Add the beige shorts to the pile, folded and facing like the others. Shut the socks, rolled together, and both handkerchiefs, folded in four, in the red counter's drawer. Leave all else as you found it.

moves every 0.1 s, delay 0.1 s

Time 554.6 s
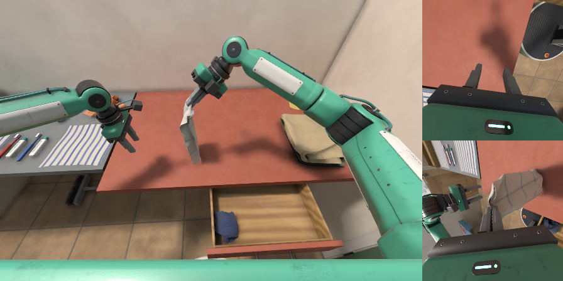C548 R482588367432571483569570517002e593576326 L431622350518598501504500400046e353556288 E500548

hold
hold
hold
hold
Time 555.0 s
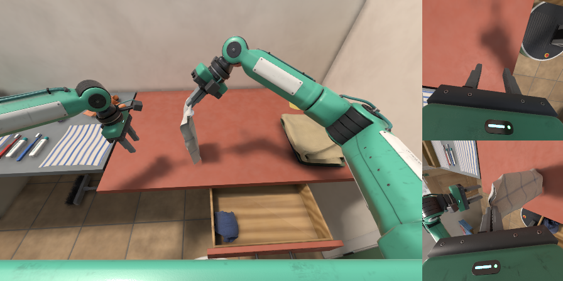C548 R482588367432571483569570517002e593576326 L431622350518598501504500400046e353556288 E500548

hold
R504501500
R508503501
R512505502500500501500e508502497
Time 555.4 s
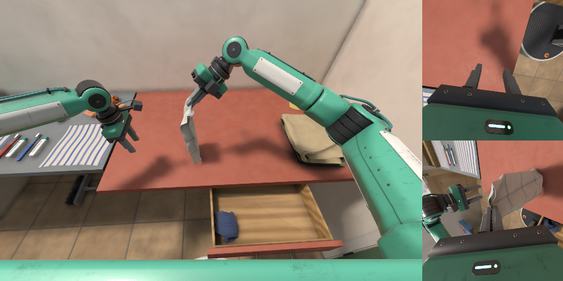C548 R482588367432571483569570517002e594576326 L431622350518598501504500400046e353556288 E500548

R515507502
R518510503
R520513503
R521514504
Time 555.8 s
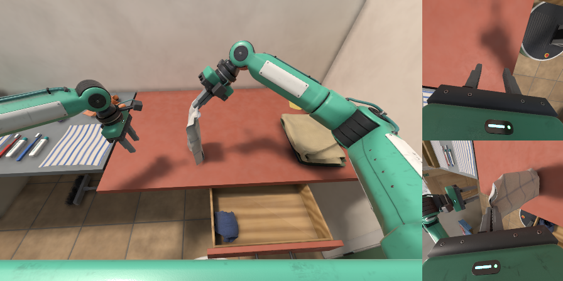C548 R488592369431571483568571517002e598577324 L431621350518598501504500400046e353556288 E500548

R521515504
R521516504
R521515504
R521516504
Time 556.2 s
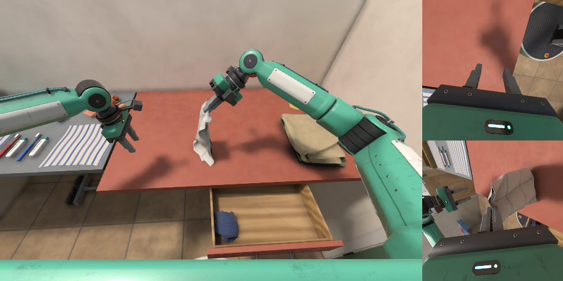C548 R496598371431571482568571517002e603581321 L431621350518598501504500400046e353556287 E500548

R520516504
R520515504
R520515504
R520516503e508505494
